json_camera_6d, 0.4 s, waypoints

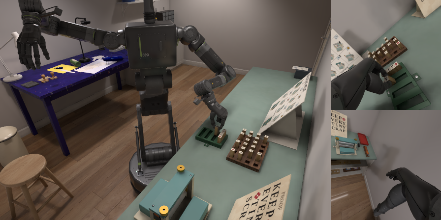R -491 -194 816, 4 85 52, 13 51 -85, 96, tips 15 -12 123, 21 106 124, 4 106 125, -13 107 122, -28 104 102. L 272 90 1075, 2 85 53, -82 -28 49, 4, tips 15 -34 124, 16 -59 125, 7 -45 63, -10 -43 56, -22 -42 51. Base. Camera 722, -3 -85 -52
{"right": {"position": [-0.491, -0.194, 0.816], "rotation": [0.990, -0.100, 0.096, 0.134, 0.510, -0.850], "gripper": 0.096, "thumb": [0.015, -0.012, 0.123], "index": [0.021, 0.106, 0.124], "middle": [0.004, 0.106, 0.125], "ring": [-0.013, 0.107, 0.122], "little": [-0.028, 0.104, 0.102]}, "left": {"position": [0.272, 0.090, 1.075], "rotation": [-0.565, 0.449, -0.692, -0.825, -0.282, 0.490], "gripper": 0.004, "thumb": [0.015, -0.034, 0.124], "index": [0.016, -0.059, 0.125], "middle": [0.007, -0.045, 0.063], "ring": [-0.010, -0.043, 0.056], "little": [-0.022, -0.042, 0.051]}, "base": [0.000, 0.000, 0.000]}

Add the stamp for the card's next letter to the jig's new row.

{"right": {"position": [-0.491, -0.194, 0.816], "rotation": [0.991, -0.098, 0.096, 0.133, 0.513, -0.848], "gripper": 0.096, "thumb": [0.015, -0.012, 0.123], "index": [0.021, 0.106, 0.124], "middle": [0.004, 0.106, 0.125], "ring": [-0.013, 0.107, 0.122], "little": [-0.028, 0.104, 0.102]}, "left": {"position": [0.274, 0.098, 1.080], "rotation": [-0.564, 0.459, -0.686, -0.825, -0.272, 0.496], "gripper": 0.000, "thumb": [0.016, -0.046, 0.120], "index": [0.018, -0.048, 0.121], "middle": [0.007, -0.044, 0.063], "ring": [-0.010, -0.041, 0.057], "little": [-0.021, -0.041, 0.051]}, "base": [0.000, 0.000, -0.001]}
